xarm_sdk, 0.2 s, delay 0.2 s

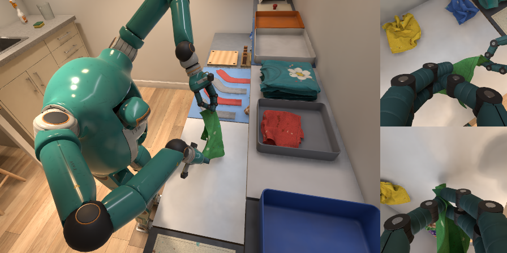R 413 -67 172, 21 50 -84, -97 24 -10, 0, tips 0 -4 146, 12 4 146, -12 3 147. L 432 75 327, 46 -33 -82, -58 -81 0, 0, tips 0 0 143, 12 3 145, -12 -2 146. Base. Camera 526 -557 877, -20 67 -71, 97 22 -7
right.set_servo_cartesian([413.0, -67.2, 172.3, -173.1, 32.0, -100.1])
right.set_gripper_position(0)
right.move_thumb(0.0, -3.9, 145.6)
right.move_index(11.5, 4.3, 146.2)
right.move_middle(-11.5, 2.5, 146.9)
left.set_servo_cartesian([432.1, 74.7, 326.7, 180.0, -34.7, -35.4])
left.set_gripper_position(0)
left.move_thumb(0.0, 0.0, 143.0)
left.move_index(11.5, 3.2, 144.7)
left.move_middle(-11.5, -2.3, 146.2)
base.move(0.0, 0.0, 0.0)

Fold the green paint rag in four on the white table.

right.set_servo_cartesian([398.6, -94.6, 197.0, -172.9, 20.5, -97.4])
right.move_thumb(0.0, 25.7, 125.7)
right.move_index(11.5, -18.5, 133.2)
right.move_middle(-11.5, -21.4, 132.7)
left.set_servo_cartesian([414.0, 86.2, 304.0, 180.1, -32.6, -41.1])
left.move_thumb(0.0, -22.7, 127.7)
left.move_index(11.5, 22.1, 132.6)
left.move_middle(-11.5, 19.3, 133.9)
